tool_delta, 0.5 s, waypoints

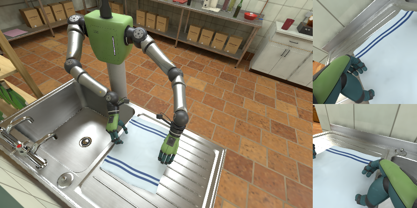R -113 727 413, 49 84 -25, -32 -10 -94, 55, tips 15 12 124, 24 82 126, 6 82 125, -10 40 66, -21 39 60. L 110 730 326, -1 100 -1, 42 2 91, 53, tips 15 -13 124, 21 -81 126, 4 -81 125, -12 -82 122, -28 -83 109. Camera 1041, 7 73 68, 100 -10 0

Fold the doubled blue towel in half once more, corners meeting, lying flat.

R487500518500500500501t500500500i500500500m500500500r500500500l500500500 L506497520500500500501t500501500i500500500m500500500r500501500l500500500
